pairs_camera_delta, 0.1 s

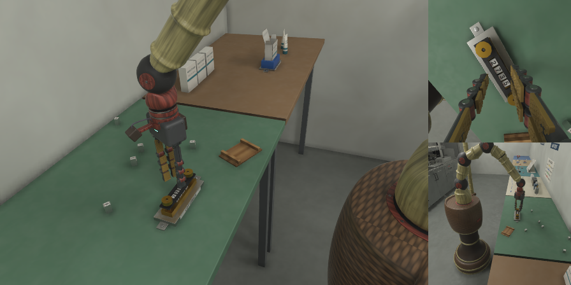R -100 86 816, 7 82 57, -63 -41 66, 38. Base. Camera 618, -7 -82 -57

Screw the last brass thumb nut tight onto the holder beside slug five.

position x=-15 y=+21 z=-25 rotation rx=-2.4 ry=-23.8 rz=-16.3 grip=+3 | base forward=+0 left=+0 turn_left=+0.0
